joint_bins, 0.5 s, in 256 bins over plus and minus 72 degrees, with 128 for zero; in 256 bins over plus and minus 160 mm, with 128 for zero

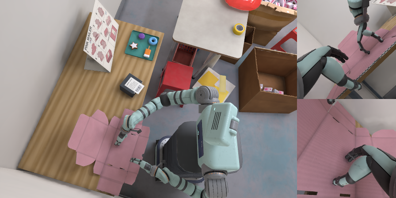R joints 43 17 -30 85 65 -86 15, 522 -38 818, -3 -5 -100, 62 78 -6, 60, tips 13 3 105, 17 76 105, 3 76 105. L joints -7 12 -22 123 6 -31 16, 428 103 855, 62 -23 -75, -70 26 -67, 67, tips 12 4 104, 18 -75 106, 3 -76 105. Torso joints 253. Base. Camera 473 256 2380, -7 -35 -93, -100 -2 8

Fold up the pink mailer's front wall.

128 128 128 128 128 128 128 191 128 128 128 129 127 128 128 128 128 158 133 129 118 150 100 139 155 129 124 128 128 128 128 128 128 128 128 128 128 128
